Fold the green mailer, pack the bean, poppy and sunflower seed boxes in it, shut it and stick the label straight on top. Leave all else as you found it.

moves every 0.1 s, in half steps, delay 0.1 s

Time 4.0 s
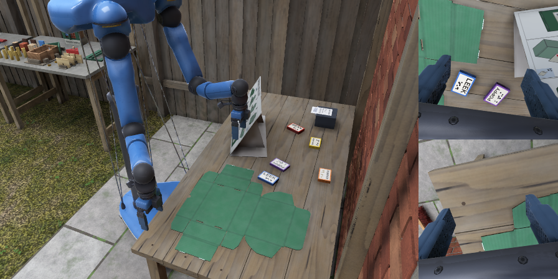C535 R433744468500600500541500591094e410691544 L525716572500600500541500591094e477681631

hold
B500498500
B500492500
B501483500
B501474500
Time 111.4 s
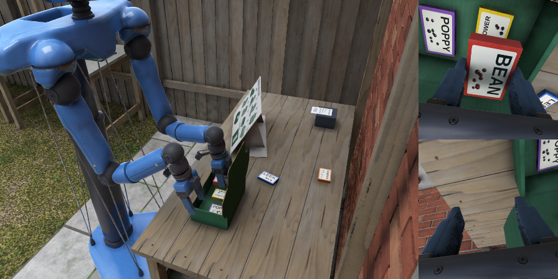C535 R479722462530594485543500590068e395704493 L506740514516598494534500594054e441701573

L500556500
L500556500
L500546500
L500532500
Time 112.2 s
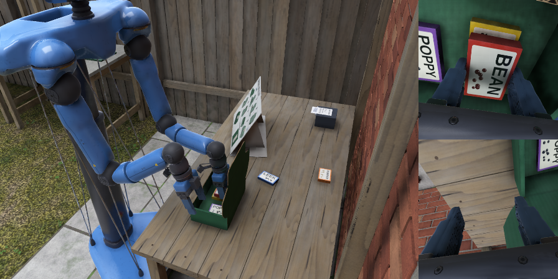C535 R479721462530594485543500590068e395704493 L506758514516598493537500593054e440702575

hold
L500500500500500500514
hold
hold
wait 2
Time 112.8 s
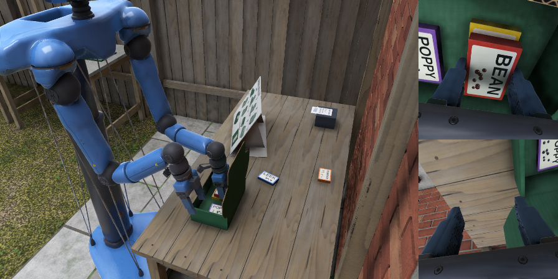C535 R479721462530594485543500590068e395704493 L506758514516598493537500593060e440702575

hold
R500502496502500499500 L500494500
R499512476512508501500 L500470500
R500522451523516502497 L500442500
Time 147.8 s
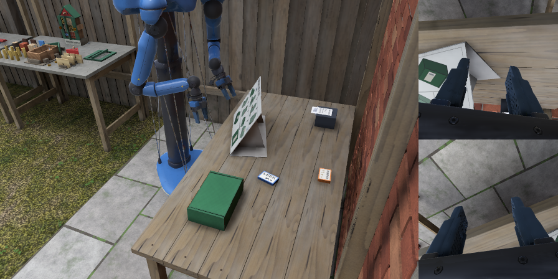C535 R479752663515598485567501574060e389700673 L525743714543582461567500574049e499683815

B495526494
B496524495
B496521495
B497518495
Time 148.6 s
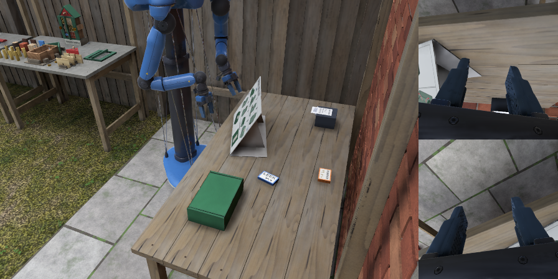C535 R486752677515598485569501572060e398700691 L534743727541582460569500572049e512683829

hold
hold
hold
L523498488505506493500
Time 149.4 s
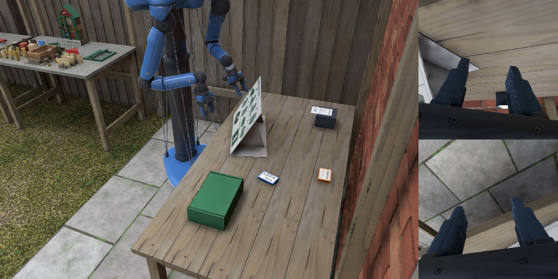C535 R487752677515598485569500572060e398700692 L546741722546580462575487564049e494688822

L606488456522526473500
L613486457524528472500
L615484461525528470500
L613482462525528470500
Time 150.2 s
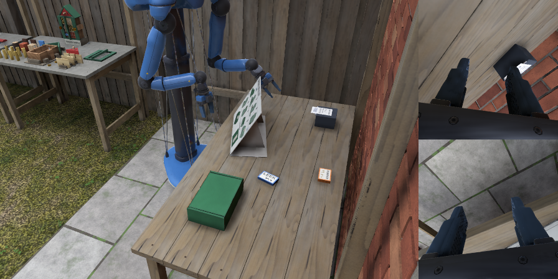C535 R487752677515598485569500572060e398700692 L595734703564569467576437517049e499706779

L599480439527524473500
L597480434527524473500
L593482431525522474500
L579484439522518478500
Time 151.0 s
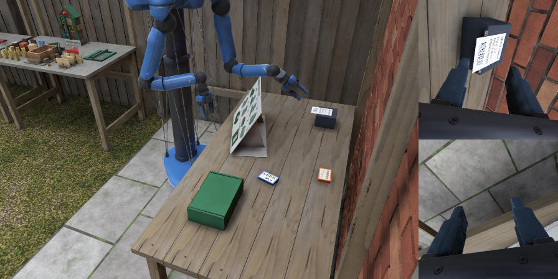C535 R487752677515598485569500572060e398700692 L629728682575558468553418478049e526706754

hold
hold
L508516489497500490496
L516532479492500479500
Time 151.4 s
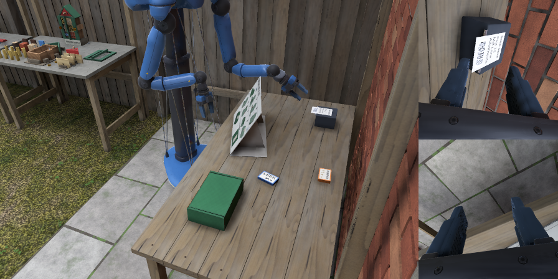C535 R487752677515598485569500572060e398700692 L629728681576556468552417478049e526706754

L518542473489500474494
L520546472488500472494
L523544471489500474500
L529536472490500480494
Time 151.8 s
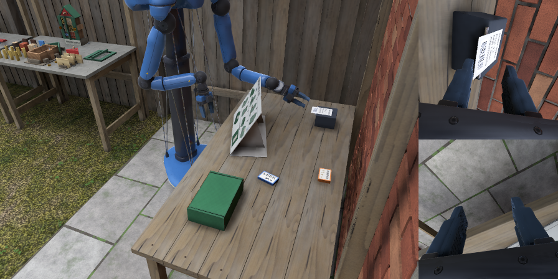C535 R487752677515598485569500572060e398700692 L633738676586538465535408485039e526705752

L534530474492500484500
L532524480495500489496
L526516485497502495500
L518508491498500496494
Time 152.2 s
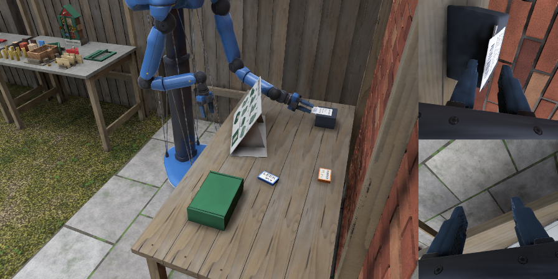C535 R487752677515598485569500572060e398700692 L640744670589527463525404490029e533702745

L508502498499500498500
L500498500500500500494
hold
L500500500500500500494
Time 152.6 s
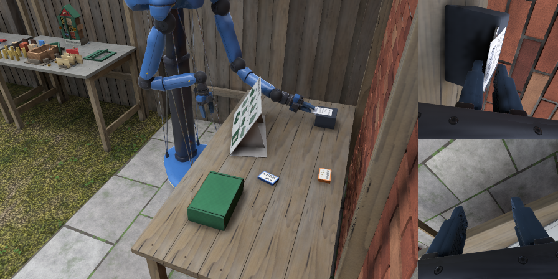C535 R487752677515598485569500572060e398700692 L642745669589526463524403490017e536701743

hold
L500500500500500500496
hold
L498498501500500500497
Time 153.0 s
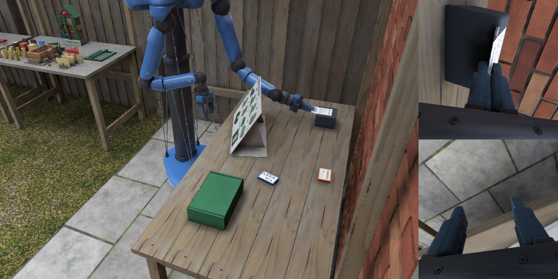C535 R487752677515598485569500572060e398700692 L642745669589526463524403490005e536701743

hold
hold
L498510501
hold
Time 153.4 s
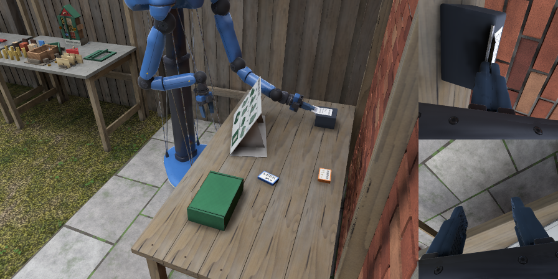C535 R487752677515598485569500572060e398700692 L642744669590525463523403491000e536701743

hold
L495504503
L491498504
L486488507
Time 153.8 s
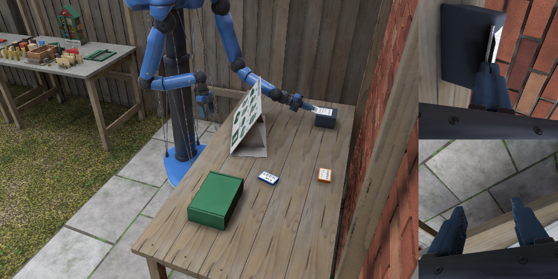C535 R487752677515598485569500572060e398700692 L642744669589525463523403491000e536701743

L479476508
L474462511
L469454513
L465446515
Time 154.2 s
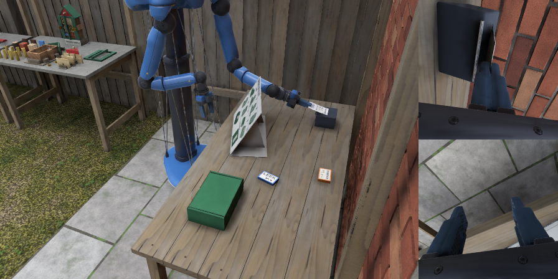C535 R487752677515598485569500572060e398700692 L637737672589526463524403490000e530704748

L462440514
L464440513
L470444512
L484466508
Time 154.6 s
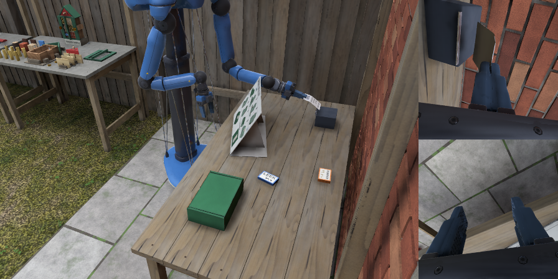C535 R487752677515598485569500572060e398700692 L629725675589526463524403490000e523706755

hold
hold
hold
hold
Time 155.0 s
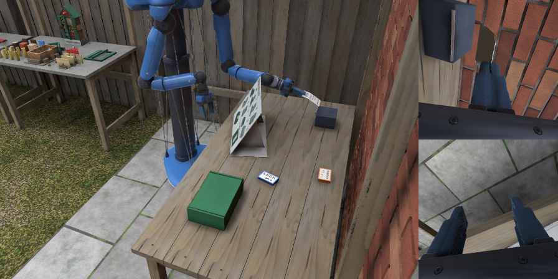C535 R487752677515598485569500572060e398700692 L628722675589526463524403490000e521707756

hold
L501472502497506504500
L502444504497512508500
L484426499499512512500
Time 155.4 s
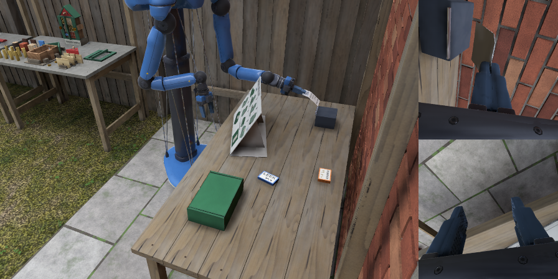C535 R487752677515598485569500572060e398700692 L628718676587527460526404491000e521707756

L461416493502508513500
L440418487505504511500
L429424484509500509500
L427428483507496505500
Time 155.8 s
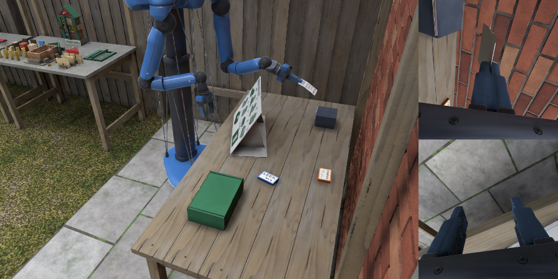C535 R487752677515598485569500572060e398700692 L618700674582536456533407486000e520707757

L428428482506494504500
L431426483504494500500
L438424484
L454436487501498497500
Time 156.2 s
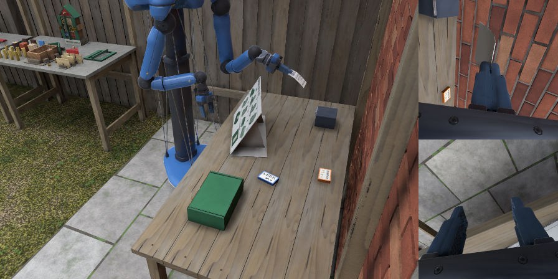C535 R487752677515598485569500572060e398700692 L602684670583539460535408484000e520706752

L471452490498498496500
L487476495
hold
hold
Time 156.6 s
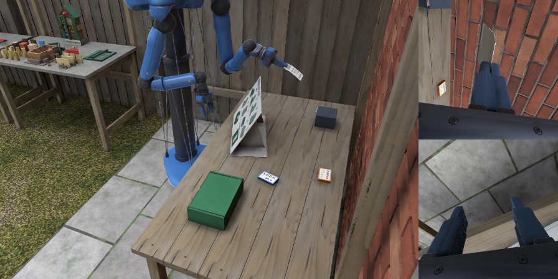C535 R487752677515598485569500572060e398700692 L596676669584537461534407484000e520705747

hold
hold
B500499500
B502495500
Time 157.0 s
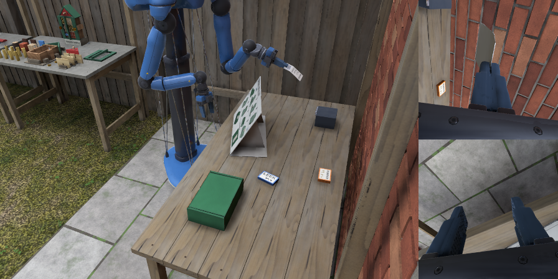C535 R487752677515598485569500572060e398700692 L596676669584537461534407485000e520705747

B504488500
B507482500
B509476500
B510470500
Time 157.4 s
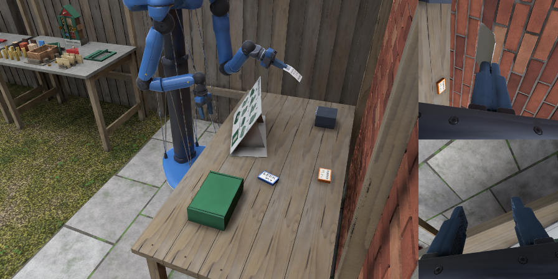C535 R484751672515598485569501572060e396700688 L594676664584537461534407485000e518705743

B512464500
B514460500
B516455500
B517451500
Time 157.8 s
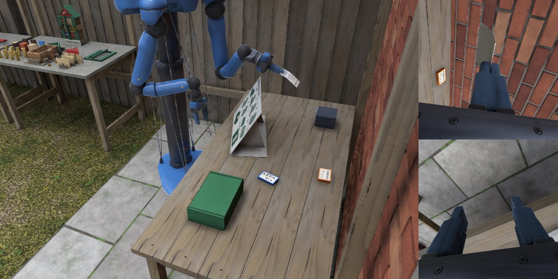C535 R477751656515598485569501572060e390700673 L586676647584537461534407485000e512705728

B518447500
B520444500
B521440500
B522438500
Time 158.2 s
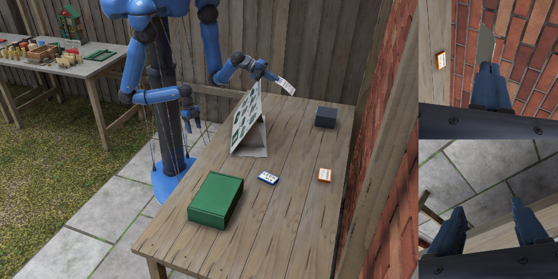C535 R466752632515598485569501572060e379700651 L576676624584537461534407485000e501705705

B522435500
B523434500
L499498498 B523434500
B524433500
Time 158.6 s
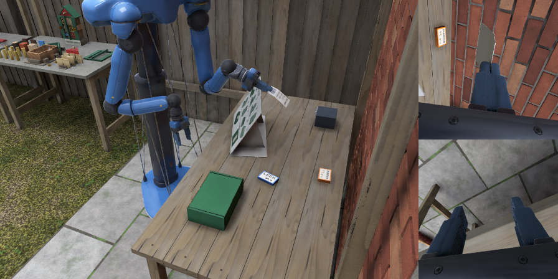C535 R453752604515598485569500572060e366700623 L563676596584537461534407485000e488705678

B523433500
B523434500
B523435500
B522437500
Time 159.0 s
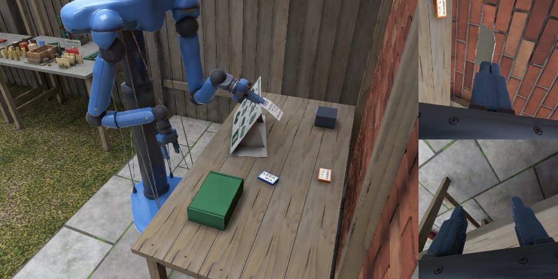C535 R440752576515598485569500572060e353700594 L550676567584537461534407485000e475705649

B521439500
B520442500
B519446500
B518450500
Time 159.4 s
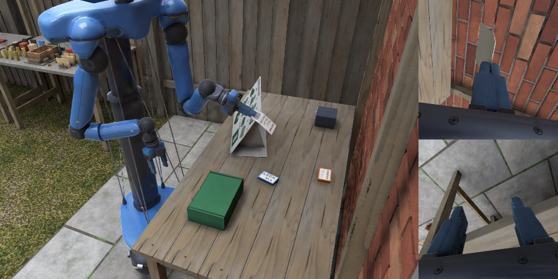C535 R428752550515598485569500572060e341700568 L538676541584537461534407484000e463705622

B516454500
B514458500
B513463500
B511469500
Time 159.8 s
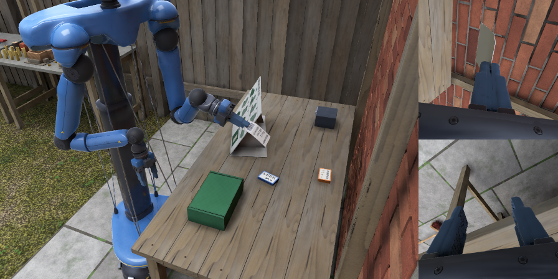C535 R419752530515598485569500572060e332700548 L529676521584537461534407484000e454705602

B509475500
B507480500
B505486500
B502492500
